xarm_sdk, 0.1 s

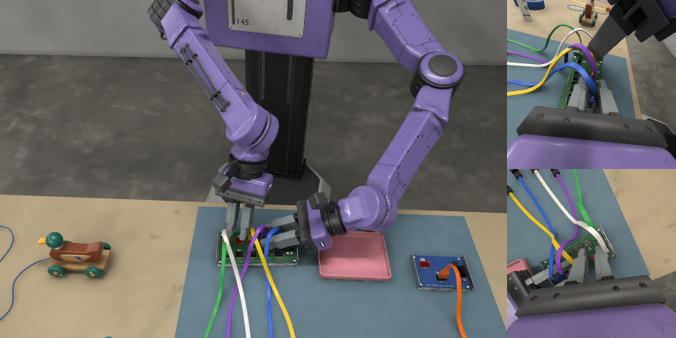R 664 67 860, 42 -4 -91, -10 -100 0, 17. L 645 122 829, 23 -88 -41, -97 -25 1, 23. Camera 1124 213 1531, -67 -17 -72, -24 97 -1
right.set_servo_cartesian([664.0, 66.6, 860.2, -179.9, -24.9, -5.6])
right.set_gripper_position(152)
left.set_servo_cartesian([644.5, 122.4, 829.0, 178.4, -65.8, -74.0])
left.set_gripper_position(208)

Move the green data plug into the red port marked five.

right.set_servo_cartesian([675.0, 64.9, 858.0, -179.9, -24.8, -12.9])
left.set_servo_cartesian([644.5, 123.2, 813.5, 176.2, -64.0, -72.0])
